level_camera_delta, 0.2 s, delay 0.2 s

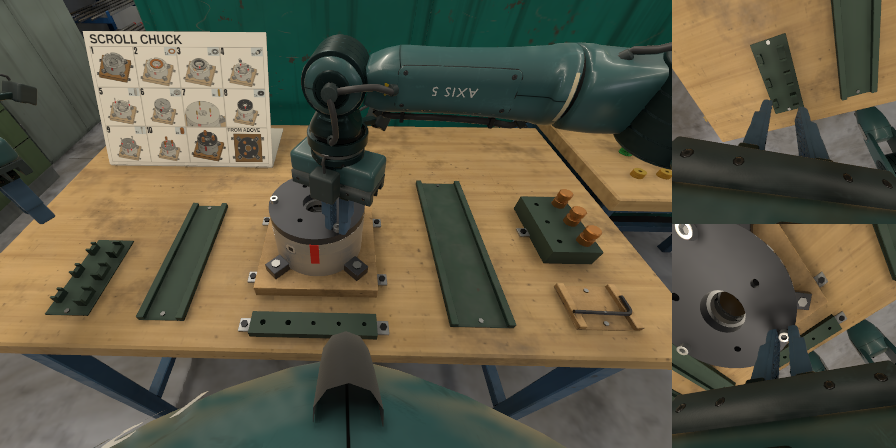R 3 328 309, 0 100 -1, 89 -1 -45, 12. L -433 302 312, 0 100 1, 86 1 -52, 29. Base. Head 2 47. Camera 1330, 0 73 68, 100 0 0

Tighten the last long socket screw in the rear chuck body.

R499499500501603499488 L500500500
